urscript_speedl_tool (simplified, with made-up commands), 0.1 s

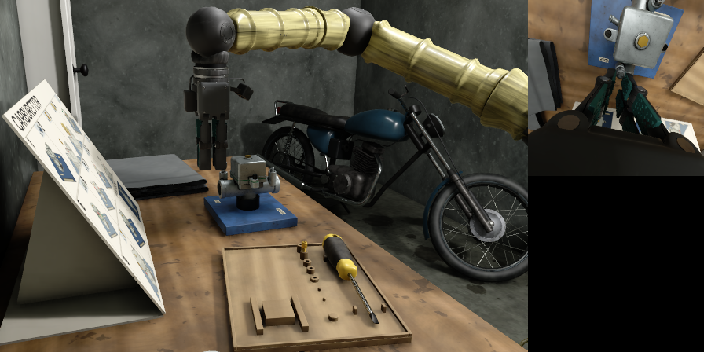R -97 224 868, -1 100 0, 27 0 -96, 13. Camera 1164, 0 28 96, 100 -1 0

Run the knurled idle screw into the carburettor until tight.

speedl(in_tool([-0.002, -0.032, 0.001, 0.01, -0.03, 1.43]), a=5)
rq_move(255)
